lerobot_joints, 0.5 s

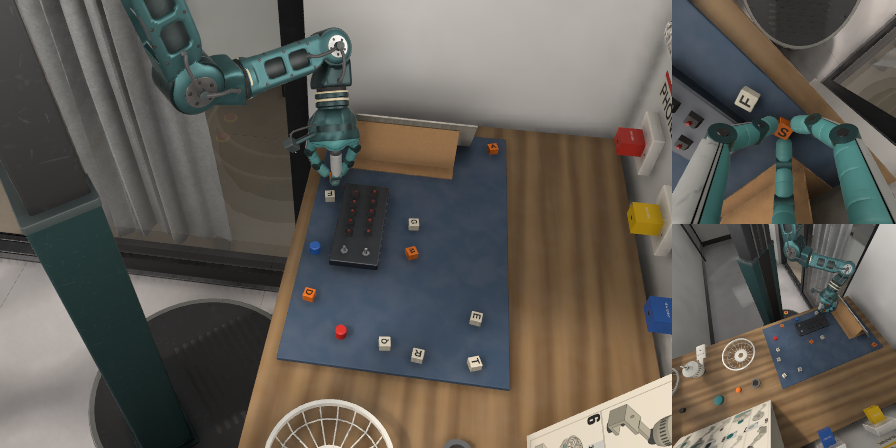R joints -3 3 85 -36 -106 -65, 359 -49 27, 0 0 -100, 43 90 0, 17, tips 0 -16 152, 15 9 152, -15 9 152. Torso joints 811. Base. Camera -122 -846 932, 34 57 -75, 85 -53 -1
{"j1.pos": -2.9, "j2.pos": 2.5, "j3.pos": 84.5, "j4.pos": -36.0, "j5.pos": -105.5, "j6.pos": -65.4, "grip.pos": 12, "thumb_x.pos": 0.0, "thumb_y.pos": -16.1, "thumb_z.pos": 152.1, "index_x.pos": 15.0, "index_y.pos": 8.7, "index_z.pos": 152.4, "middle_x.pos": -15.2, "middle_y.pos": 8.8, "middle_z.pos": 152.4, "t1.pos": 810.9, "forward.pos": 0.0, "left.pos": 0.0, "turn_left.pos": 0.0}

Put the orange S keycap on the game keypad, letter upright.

{"j1.pos": -0.9, "j2.pos": -2.1, "j3.pos": 95.6, "j4.pos": -35.7, "j5.pos": -108.3, "j6.pos": -60.4, "grip.pos": 2, "thumb_x.pos": 0.0, "thumb_y.pos": -10.9, "thumb_z.pos": 150.1, "index_x.pos": 6.7, "index_y.pos": 4.1, "index_z.pos": 148.3, "middle_x.pos": -6.9, "middle_y.pos": 4.1, "middle_z.pos": 148.3, "t1.pos": 810.9, "forward.pos": -0.1, "left.pos": 0.0, "turn_left.pos": 0.0}
